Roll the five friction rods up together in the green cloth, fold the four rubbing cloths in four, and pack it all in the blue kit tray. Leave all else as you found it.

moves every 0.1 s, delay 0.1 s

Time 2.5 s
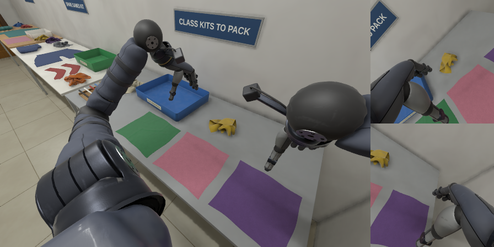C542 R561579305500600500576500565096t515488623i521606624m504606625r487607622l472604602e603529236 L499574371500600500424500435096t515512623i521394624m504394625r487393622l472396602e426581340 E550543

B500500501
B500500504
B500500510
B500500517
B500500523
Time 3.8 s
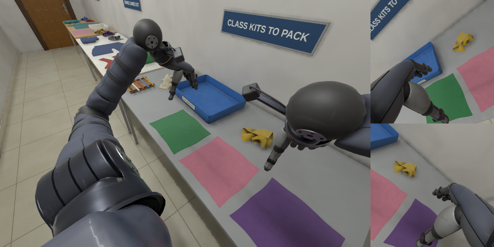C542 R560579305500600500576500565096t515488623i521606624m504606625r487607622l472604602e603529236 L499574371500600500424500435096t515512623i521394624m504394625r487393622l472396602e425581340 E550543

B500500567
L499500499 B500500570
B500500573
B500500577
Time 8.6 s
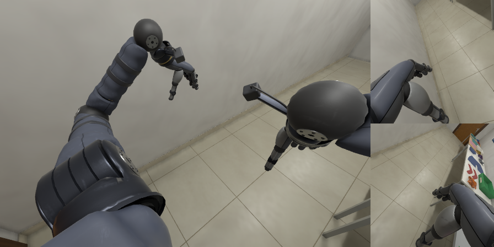C542 R561579305500600500576500565096t515488623i521606624m504606625r487607622l472604602e603529236 L500574371500600500424500435096t515512623i521394624m504394625r487393622l472396602e426581340 E550543

B573500499
B573500499
B573500499
B573500499
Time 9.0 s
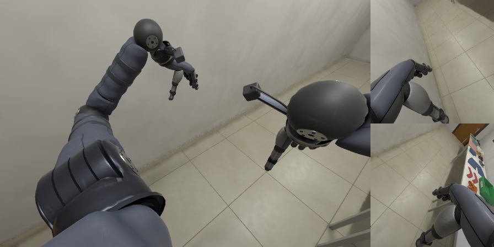C542 R561579305500600500576500565096t515488623i521606624m504606625r487607622l472604602e603529236 L499574371500600500424500435096t515512623i521394624m504394625r487393622l472396602e425581340 E550543

B572500499
B570500499
B568500498
B565500498
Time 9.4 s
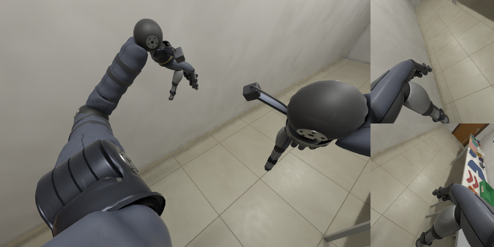C542 R561579305500600500576500565096t515488623i521606624m504606625r487607622l472604602e603529236 L499574371500600500424500435096t515512623i521394624m504394625r487393622l472396602e425581340 E550543

B562500499
B559500499
B555500499
R499500499 B550500499
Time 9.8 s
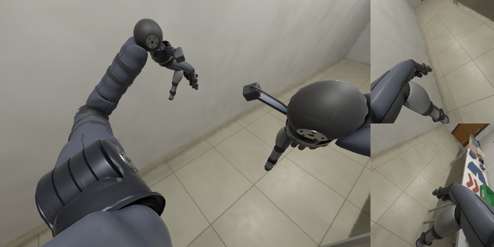C542 R561579305500600500576500565096t515488623i521606624m504606625r487607622l472604602e603529236 L499574371500600500424500435096t515512623i521394624m504394625r487393622l472396602e425580340 E550543

B546500500
B541500500
B535500499
B529500499
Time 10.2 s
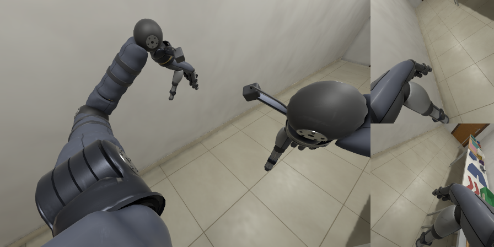C542 R561579305500600500576500565096t515488623i521606624m504606625r487607622l472604602e603529236 L499574371500600500424500435096t515512623i521394624m504394625r487393622l472396602e425580339 E550543

B523500500
B517500500
B511500500
hold
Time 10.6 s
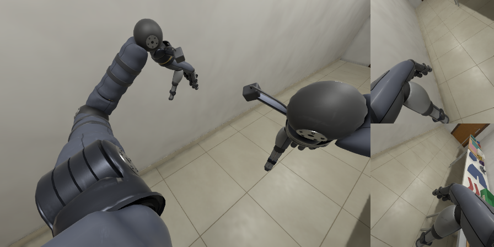C542 R561579305500600500576500565096t515488623i521606624m504606625r487607622l472604602e603529236 L499574371500600500424500435096t515512623i521394624m504394625r487393622l472396602e425580339 E550543

B500500497
B499500492
B500500485
B500500478
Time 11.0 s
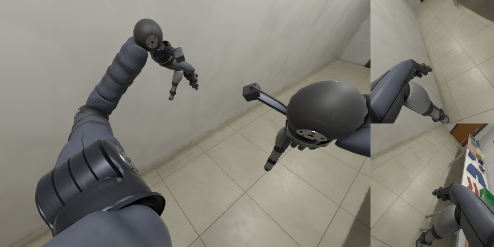C542 R561578305500600500576500565096t515488623i521606624m504606625r487607622l472604602e604529236 L500573371500600500424500435096t515512623i521394624m504394625r487393622l472396602e426581340 E550543

L503501500 B500500470
R502500500 B500500464
L501499499 B500500459
B500500453
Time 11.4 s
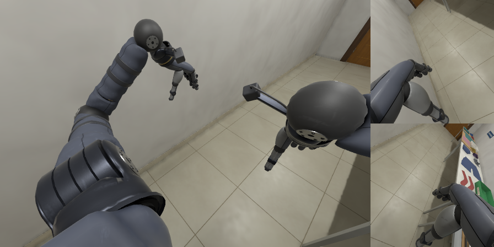C542 R561579305500600500576500565096t515488623i521606624m504606625r487607622l472604602e603529236 L500574371500600500424500435096t515512623i521394624m504394625r487393622l472396602e426580340 E550543

B500500447
R501500499 L501500500 B500500442
B500500438
R501500499 B500500434
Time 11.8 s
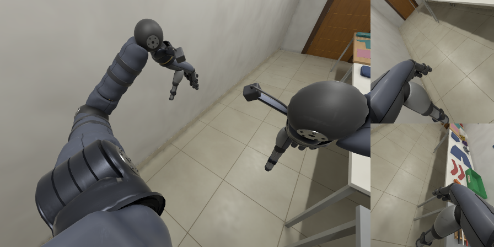C542 R561579305500600500576500565096t515488623i521606624m504606625r487607622l472604602e603529236 L500574371500600500424500435096t515512623i521394624m504394625r487393622l472396602e426580340 E550543

B500500429
B500500426
L501500499 B500500423
R501500499 B500500420
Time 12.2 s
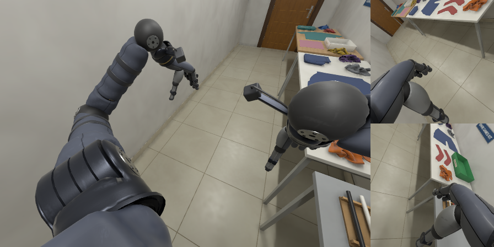C542 R561579305500600500576500565096t515488623i521606624m504606625r487607622l472604602e604529236 L500574371500600500424500435096t515512623i521394624m504394625r487393622l472396602e426580340 E550543

B500500418
B500500416
L500499499 B500500415
L500499499 B500500415
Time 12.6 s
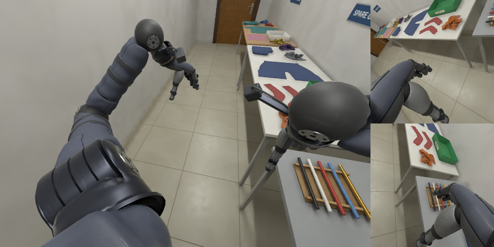C542 R561579305500600500576500565096t515488623i521606624m504606625r487607622l472604602e604529235 L500574371500600500424500435096t515512623i521394624m504394625r487393622l472396602e425580340 E550543

B500500416
B500500416
B500500417
B500500418
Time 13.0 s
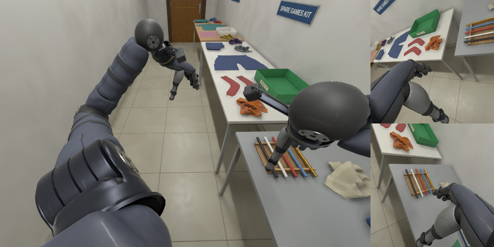C542 R561579305500600500576500565096t515488623i521606624m504606625r487607622l472604602e604529235 L500574371500600500424500435096t515512623i521394624m504394625r487393622l472396602e425580340 E550543

B500500421
B500500424
B500500428
B500500431
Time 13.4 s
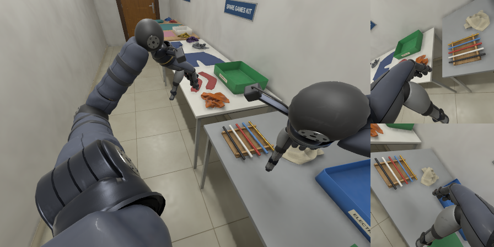C542 R561579305500600500576500565096t515488623i521606624m504606625r487607622l472604602e604529236 L500574371500600500424500435096t515512623i521394624m504394625r487393622l472396602e425580340 E550543

B500500435
R499500500 B500500440
B500500445
L499500500 B500500450
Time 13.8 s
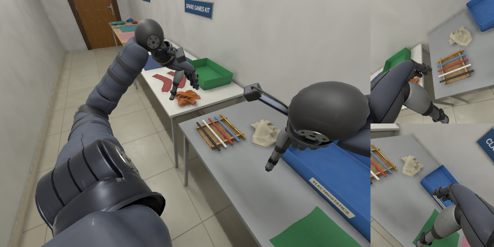C542 R561579305500600500576500565096t515488623i521606624m504606625r487607622l472604602e603529236 L500574371500600500424500435096t515512623i521394624m504394625r487393622l472396602e425580340 E550543

L498500500 B500500456
B500500462
B500500469
B500500475
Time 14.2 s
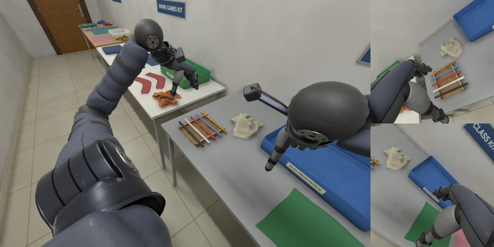C542 R561579305500600500576500565096t515488623i521606624m504606625r487607622l472604602e603529236 L500574371500600500424500435096t515512623i521394624m504394625r487393622l472396602e425580340 E550543

B500500481
R499500501 B500500487
L498500500
hold
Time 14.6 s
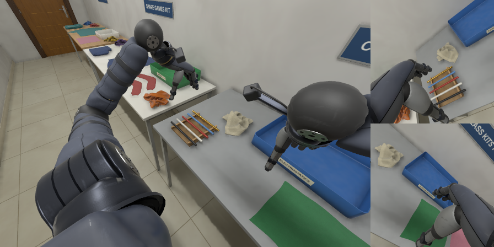C542 R561579305500600500576500565096t515488623i521606624m504606625r487607622l472604602e603529236 L500574371500600500424500435096t515512623i521394624m504394625r487393622l472396602e425581340 E550543

R499499500 L499500500
hold
hold
hold
E495501
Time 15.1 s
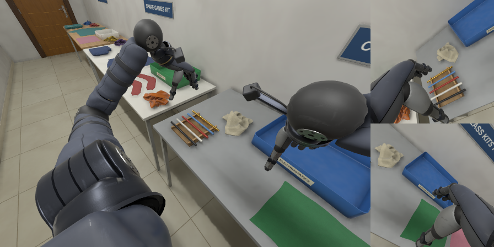C542 R561579305500600500576500565096t515488623i521606624m504606625r487607622l472604602e603529236 L500574371500600500424500435096t515512623i521394624m504394625r487393622l472396602e426581340 E550543

E474506
E442513
E409521
E388526
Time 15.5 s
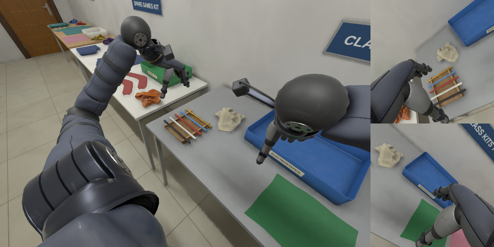C544 R549578313500600500566500575096t515488623i521606624m504606625r487607622l472604602e601528251 L479573369500600500434500425096t515512623i521394624m504394625r487393622l472396602e411580328 E542545

E384527
E400523
E432516
hold
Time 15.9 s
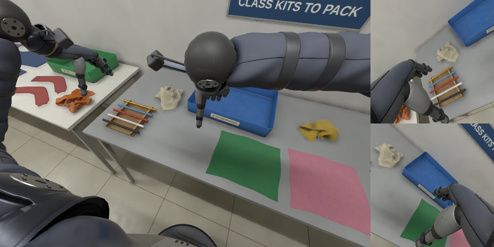C550 R505576327500600500525500597096t515488623i521606624m504606625r487607622l472604602e580526295 L418571346500600500475500403096t515512623i521394624m504394625r487393622l472396602e375578278 E515551

hold
hold
hold
hold
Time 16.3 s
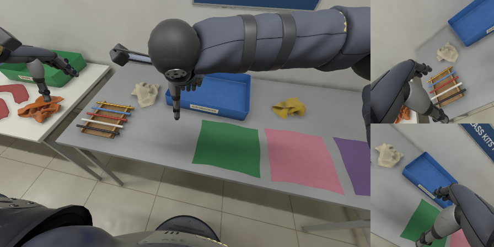C552 R497575327500600500517500599096t515488623i521606624m504606625r487607622l472604602e574525301 L408570338500600500483500401096t515512623i521394624m504394625r487393622l472396602e371577267 E510552

hold
R511500498 L498505510t500499500i500501500m500502500r500502500l500501501
R524501496 L496511522t500494502i500503501r500505500l500503502
R536502495 L495517533t500498501m500503500r500503500l500502501
R543502494500501500500 L494520539500501500500t500491502i500506501r500506500l500505502
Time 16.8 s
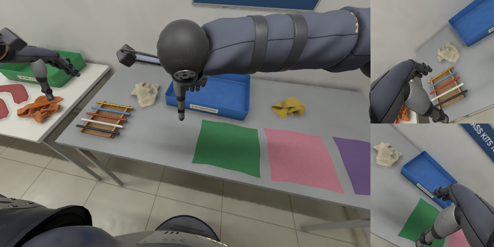C552 R504575326500600500517500599096t515488623i521606624m504606625r487607622l472604602e584526299 L407574345500600500483500401096t515509624i521396625m504396625r488397622l472398603e371575268 E510552

R547503493 L493522541t500479503i500512503m500505501
R547504492 L492523540t500496500i500505500m500505500r500505500l500504502e508504518
R547505493 L492524539501501500500m500504500r500505500
R547506493499501500500 L493525538t500504497i500502498m500507499r500505500l500502501
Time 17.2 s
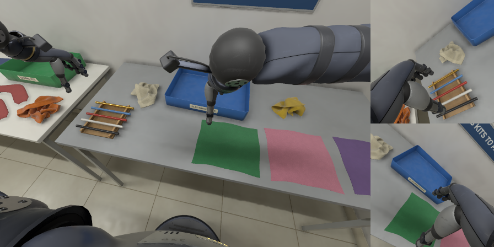C552 R524577324500600501517499598096t515488623i521606624m504606625r487607622l472604602e603529290 L403584362500600499482499402079t515497626i521406627m504401626r488403622l473405607e374575276 E510552

R547507493 L494525537t500500499i500502499m500505500r500505500
R547507494 L495525535t500496500i500504500m500505500r500505500l500504502
R547508494500501499500 L495525532501501500500t500495500i500505500m500505500r500505500l500504501
R547509493 L495525530t500495500i500505500m500505500r500505500l500504501
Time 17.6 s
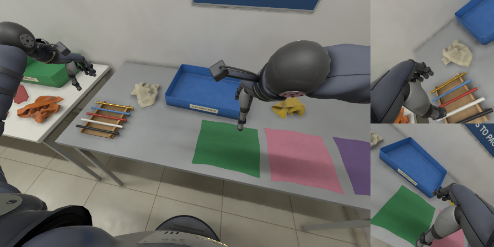C552 R544580321499600500519500598096t515488623i521606624m504606625r487607622l472604602e621535275 L400595377500600499482499402075t515498624i521409625m504407625r488409622l473409608e381581285 E510552

R546509494500501500500 L496526528501501501500t500496500i500505500m500505500r500505500l500504500
R546509494 L497526525t500495500i500505500m500508500r500505500l500506500
R546510494 L497526523i500505500m500505500r500505500l500505500
R546510494 L497526521501501500500t500492500i500505500m500505500r500505500l500506500
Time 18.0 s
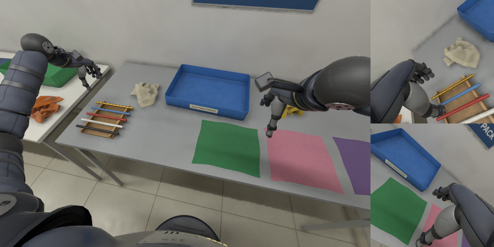C552 R565584318500600500520500598096t515488623i521606624m504606625r487607622l472604602e634542255 L398606389500600499480499402062t515492624i521416625m504416625r488416622l473416609e388584292 E510552

R546511494500501500500 L498526518t500496500i500505500m500505500r500505500l500505500
R546511495 L499526516t500493500i500505500m500505500r500505500l500506500
R546511495 L499527514t500496500i500505500m500505500r500505500
R546511495 L499527512t500496500i500505500m500505500r500505500l500504500
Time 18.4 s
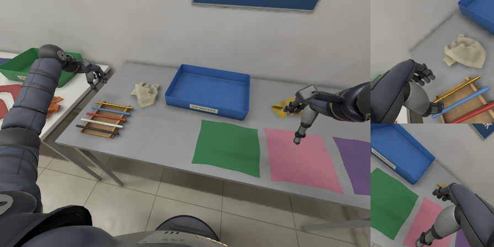C552 R585589316500600500520500598096t515488623i521606624m504606625r487607622l472604602e640548234 L397617397500600500479500402048t515485624i521422625m504421625r488422622l473423609e394586297 E510552

R545513495 L500527510t500496500i500505500m500505500r500505500l500502500
R545515495 L500527509t500496500i500505500m500505500r500504500l500503500
R544517496 L500527508t500496500m500504500r500503500
R544518496 L500527507t500496500i500504500m500504500r500503500l500503500
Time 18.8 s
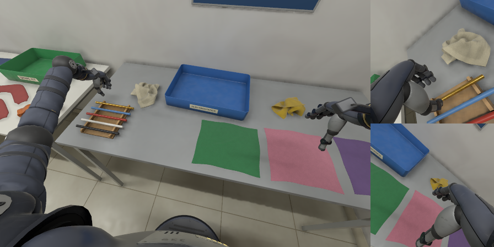C552 R605595314500600500520500598096t515488623i521606624m504606625r487607622l472604602e640551218 L397629401500600500479500402037t515480624i521428625m504428625r488428622l472426609e399589300 E510552

R543519496 L500528506i500501500m500501500
R541519497 L500527504t500490498i500506499m500503499r500502500
R532515498 L500520502t500497500i500501500m500501500
R521509498 L500513501t500493498i500504499m500503499
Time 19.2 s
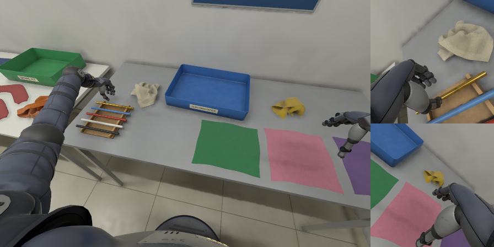C552 R623603313499600500520500598096t515488623i521606624m504606625r487607622l472604602e639552211 L397641404500600500479500402026t515473624i521433625m504431625r488431622l472429609e403591303 E510552

R510504499500501499500 L499506500t500502500i500499500m500499500
Lt500502501m500500501
Li500498501
L500500500
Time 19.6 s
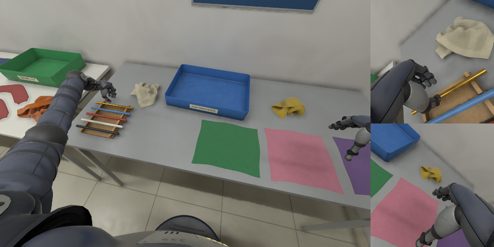C552 R627605313500600500521500598096t515488623i521606624m504606625r487607622l472604602e639552210 L397644404500600500479500402027t515474624i521433625m504431625r488431622l472429609e403591303 E510552

Lt500499500m500501500l500501500
L501504498500501500500t500500499
L502509496t500499500i500501500r500501500l500501500
L502513496l500501500
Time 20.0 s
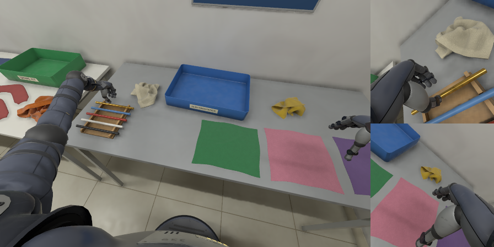C552 R627605313500600500521500598096t515488623i521606624m504606625r487607622l472604602e639552210 L397645403500600500479500402027t515474624i521432626m504432626r488431622l472429609e403592302 E510552

L501516497t500501501m500501500r500502500l500501500
L501518498t500499500i500501500r500501500l500501500
L501518499
L500514499
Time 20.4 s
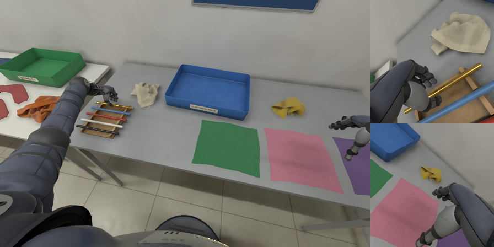C552 R627605313500600500521500598096t515488623i521606624m504606625r487607622l472604602e639552210 L398652402500600500479500402026t515474625i521433626m504433626r488433621l472431609e405594302 E510552

L499509500
hold
L501501500
hold
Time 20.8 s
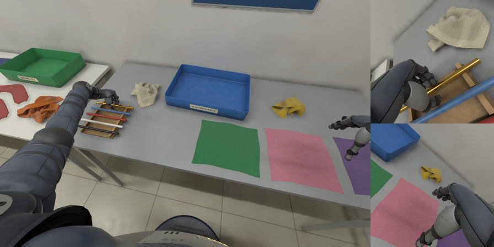C552 R627605313500600500521500598096t515488623i521606624m504606625r487607622l472604602e639552210 L398655402500600500479500402025t515473624i521433626m504433626r488433621l472431609e406594303 E510552

hold
Lt500496500i500505500m500505500r500504500l500504500
Lt500495500i500506500m500506500r500505500l500505500
Lt500495500i500506500m500506500r500505500l500505500
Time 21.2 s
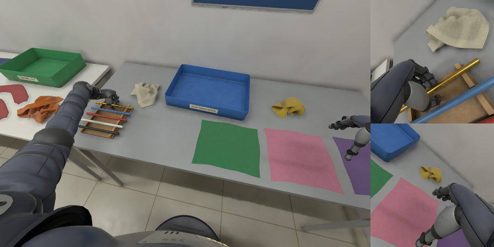C552 R627605313500600500521500598096t515488623i521606624m504606625r487607622l472604602e639552210 L398655402500600500479500402018t515470624i521437626m504437626r488436622l472434609e406594303 E510552

Lt500495500i500506500m500506500r500505500l500505500
Lt500496500i500501499m500501499r500505500l500505500
Lt500496500r500505500l500505500
Lt500496499i500504499m500503499r500507500l500507500
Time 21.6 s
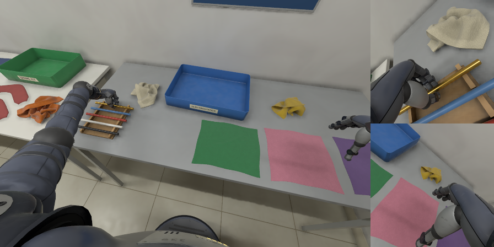C552 R627605313500600500521500598096t515488623i521606624m504606625r487607622l472604602e639552210 L398655402500600500479500402011t515466625i521440625m504439625r488441622l472440609e406594303 E510552

Lt501489496i500509498m500506499r500502499
Lt502481493i499513497m500507498r500505498
Lt502479491i499511496
Lt502479492i499512496m500506498r500504499l501501500
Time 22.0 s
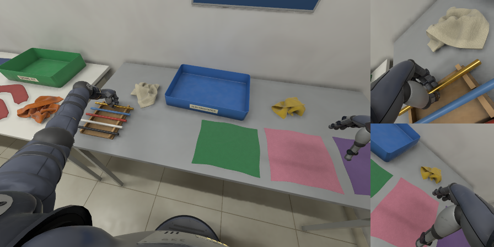C552 R627605313500600500521500598096t515488623i521606624m504606625r487607622l472604602e639552210 L398655402500600500478500402008t515465624i521442626m504442625r487443622l472446609e406594303 E510552

Lm500507497
hold
Lr501504498
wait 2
L499487500
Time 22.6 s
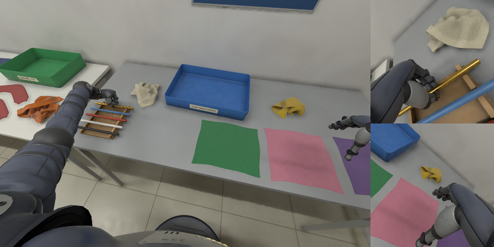C552 R627605313500600500521500598096t515488623i521606624m504606625r487607622l472604602e639552210 L398655402500600500478500402007t515465624i520442626m504442625r487443622l473446609e406594303 E510552

L500473499499499500500
L507462495r500502499
R500500499 L517460489
L528466484
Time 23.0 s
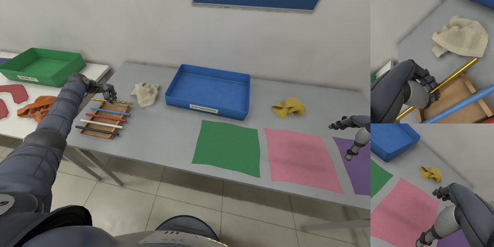C552 R627605313500600500521500598096t515488623i521606624m504606625r487607622l472604602e639552210 L401641400500600500479499402007t516465624i520442626m504443625r487444621l473446609e400594298 E510552

L536475481
L541487480
L544496480t500480492i500513494e495509487
L547500480
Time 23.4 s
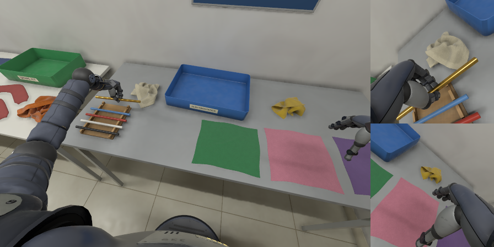C552 R627605313500600500521500598096t515488623i521606624m504606625r487607622l472604602e639552210 L418635391499600500479500402007t516465624i521442626m504443625r487444621l473446609e396598291 E510552

L547500480i500513495r501500500
L547500481
L546500481
L546500481
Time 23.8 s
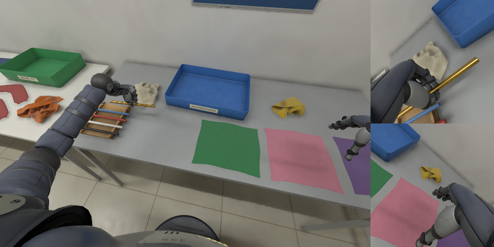C552 R627605313500600500521500598096t515488623i521606624m504606625r487607622l472604602e639552210 L439635383500600500479500402007t516465624i522442626m504443625r488443621l473446609e399603289 E510552

L546500482
L547500482
L547499482
L547500482
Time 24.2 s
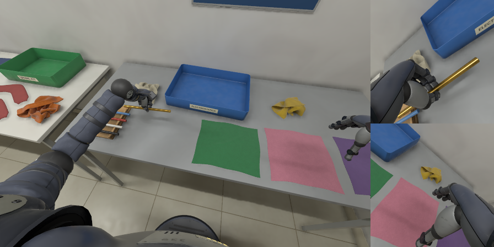C552 R627605313500600500521500598096t515488623i521606624m504606625r487607622l472604602e639552210 L459635375500600500479500402007t516465624i522442626m504443625r488443621l473446609e407608290 E510552

L547500483
L547500483
L546500483
L546500483
